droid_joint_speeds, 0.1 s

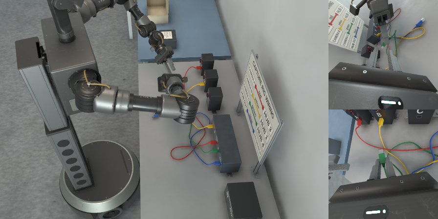R joints 79 24 -106 111 -37 -43 -30, 543 -39 898, 52 39 -75, 21 -92 -33, 15. L joints 88 34 -135 96 20 19 -167, 539 63 950, 10 -92 -37, -49 28 -82, 28. Torso joints 774. Base. Camera 68 -1086 2139, 22 59 -78, 94 -35 0

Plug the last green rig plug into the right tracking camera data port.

[0.10, -0.46, -0.11, -0.28, -1.01, -0.29, 1.25, 1.00, -0.23, 0.35, 0.44, 0.36, -0.31, -0.51, 0.27, 0.75, 0.000, 0.000, 0.000, 0.00]
